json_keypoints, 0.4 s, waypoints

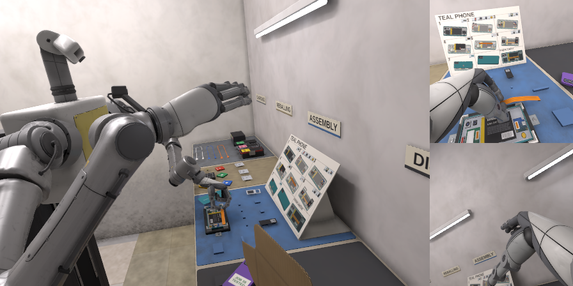R 507 -222 553, 36 90 -24, 88 -24 41, 104, tips 9 -10 133, 25 112 135, 7 113 135, -11 113 131. L 469 158 66, 9 -46 -89, -98 -20 0, 0, tips 18 -40 123, 19 -62 125, 7 -47 72, -11 -44 64. Base. Camera 512 -777 628, -4 96 -28, 99 0 -13
{"right": {"points": [464.0, -330.2, 581.3, 453.0, -207.0, 527.3, 561.8, -237.2, 577.7], "thumb": [8.8, -9.9, 133.1], "index": [24.9, 112.2, 134.9], "middle": [6.5, 112.7, 135.3], "ring": [-11.4, 113.1, 131.4]}, "left": {"points": [457.8, 212.4, 172.3, 458.9, 155.6, 66.1, 478.5, 159.7, 66.1], "thumb": [17.9, -40.1, 122.6], "index": [18.8, -62.4, 124.9], "middle": [7.1, -47.0, 71.6], "ring": [-11.3, -44.3, 64.1]}, "base": [0.0, 0.0, 0.000]}

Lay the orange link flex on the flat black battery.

{"right": {"points": [463.9, -329.9, 581.4, 452.9, -206.6, 527.5, 561.8, -236.9, 577.8]}, "left": {"points": [419.5, 274.5, 153.0, 419.8, 217.8, 46.7, 439.8, 221.8, 46.6], "thumb": [18.8, -45.7, 120.7], "index": [19.8, -56.3, 122.2], "middle": [7.1, -47.0, 71.5], "ring": [-10.8, -43.9, 64.4]}, "base": [0.0, -0.1, 0.000]}
